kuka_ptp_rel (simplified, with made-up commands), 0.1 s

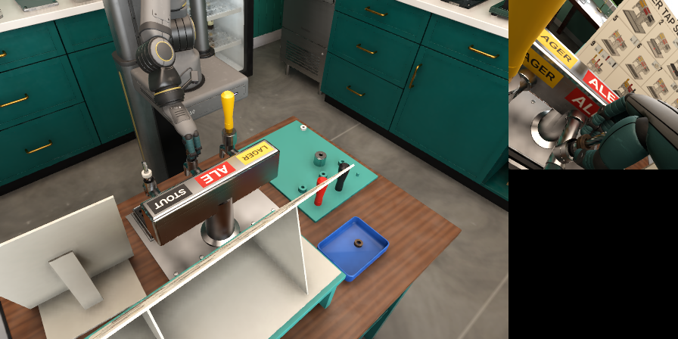R joints 15 4 -21 126 48 22 -66, 420 -185 210, 0 0 -100, 98 -17 0, 15, tips 13 24 104, 20 51 105, 5 51 105. Torso joints 554. Base. Camera 968 -458 747, -54 46 -71, 63 77 2

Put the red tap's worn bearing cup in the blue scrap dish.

PTP_REL {A1 -0.22, A2 -0.28, A3 -0.05, A4 -0.09, A5 -0.89, A6 0.10, A7 1.00}
GRIP(0.0)
